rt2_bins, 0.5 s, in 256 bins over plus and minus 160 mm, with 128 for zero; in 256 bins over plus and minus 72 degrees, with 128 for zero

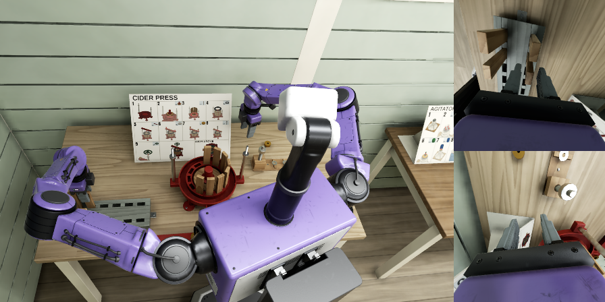R 580 -259 164, 0 0 -100, -100 0 0, 45. L 545 417 122, 0 0 -100, 94 -33 0, 34. Base. Camera -198 320 1198, 53 -34 -78, -43 -90 9

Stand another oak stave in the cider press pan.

0 128 128 128 128 128 128 132 128 128 129 128 128 128 255 128 128 128
